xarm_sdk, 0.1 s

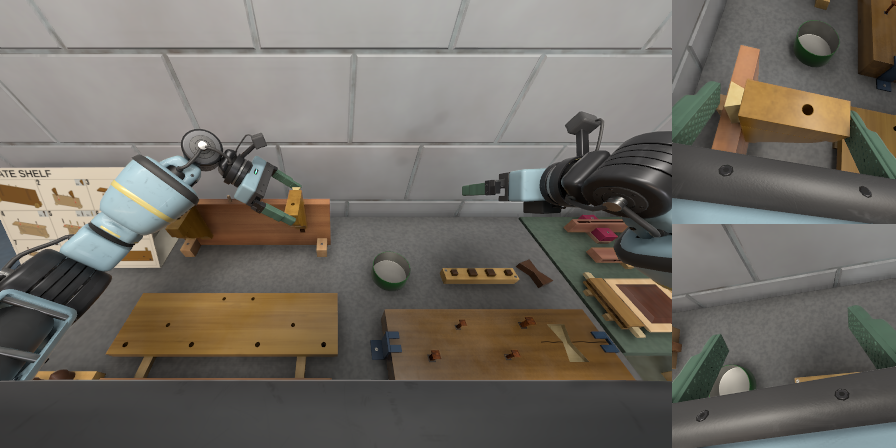R 506 -325 1114, 74 5 -67, 8 -100 0, 110. L 554 105 1037, 0 -77 -64, -100 0 -1, 110. Base. Head 0 47. Camera 145 0 1398, 68 0 -73, 0 -100 0
right.set_servo_cartesian([505.8, -324.9, 1114.5, 179.7, -48.2, 4.5])
right.set_gripper_position(850)
left.set_servo_cartesian([553.6, 105.1, 1036.8, -179.2, -50.1, -90.9])
left.set_gripper_position(846)
base.move(0.0, 0.0, 0.0)
head.move(0.0, 47.0)

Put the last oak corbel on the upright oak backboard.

right.set_servo_cartesian([504.4, -324.8, 1114.5, 179.7, -48.2, 4.6])
left.set_servo_cartesian([552.2, 104.8, 1037.8, -179.1, -49.9, -91.0])
left.set_gripper_position(850)
